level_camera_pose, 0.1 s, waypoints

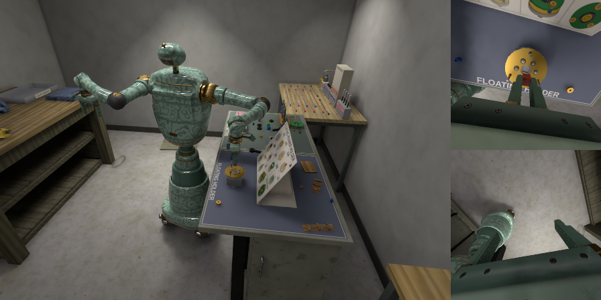R -839 625 1452, 0 100 0, -93 0 38, 110. L 60 716 1060, 1 100 0, -12 0 -99, 15. Base. Camera 849, 1 52 85, 100 -1 0
R290656613500600500407500538110 L515679515501600500488500401015 B500500500

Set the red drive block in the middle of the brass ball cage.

L516687515500600500487500401000
